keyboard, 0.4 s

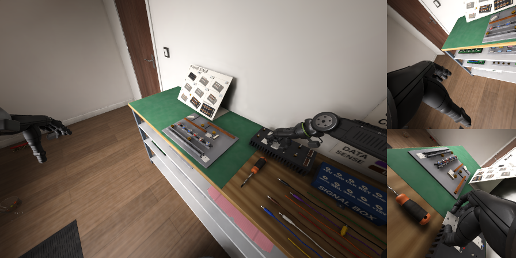R 369 441 394, 0 100 0, -74 0 67, 15, tips 13 20 91, 15 57 92, 5 38 53, -9 36 47, -18 35 43. L -377 261 242, 0 100 0, 13 0 -99, 81, tips 13 10 103, 18 -89 104, 3 -90 105, -11 -90 102, -24 -88 86. Base. Camera 543, 0 65 76, 100 0 0

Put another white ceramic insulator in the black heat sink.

R> d47 f31 w5 e1 x15
